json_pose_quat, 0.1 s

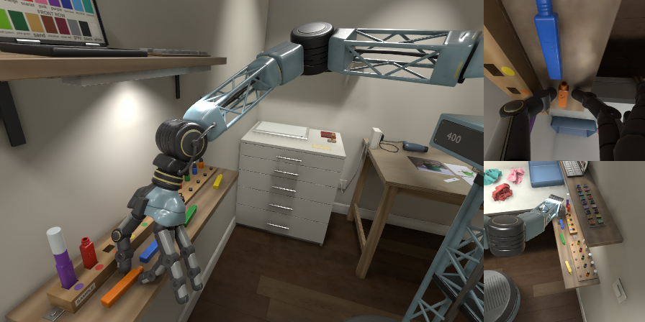R 830 77 25, 27 42 -87, -92 39 -9, 27, tips 0 -26 176, 30 124 157, 0 23 178, -30 124 157. Base. Camera 646 447 443, -3 -91 -41, -100 0 7
{"arm": {"position": [0.830, 0.077, 0.025], "rotation": [0.235, -0.543, 0.800, 0.101], "gripper": 0.027, "thumb": [0.000, -0.026, 0.176], "index": [0.030, 0.124, 0.157], "middle": [0.000, 0.023, 0.178], "ring": [-0.030, 0.124, 0.157]}, "base": [0.000, 0.000, 0.000]}

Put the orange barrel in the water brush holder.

{"arm": {"position": [0.831, 0.078, 0.022], "rotation": [0.235, -0.542, 0.801, 0.100], "gripper": 0.026, "thumb": [0.000, -0.025, 0.176], "ring": [-0.030, 0.125, 0.157]}}
